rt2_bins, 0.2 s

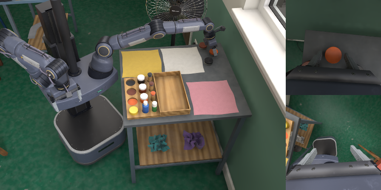R 396 -203 217, 0 0 -100, 0 -100 0, 110. L 417 806 34, 18 31 -93, 86 -51 0, 72. Base. Camera 1276 -413 1238, -52 39 -76, 60 80 -1

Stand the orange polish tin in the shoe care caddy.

0 128 128 128 128 128 128 0 129 130 124 128 128 128 89 128 128 128
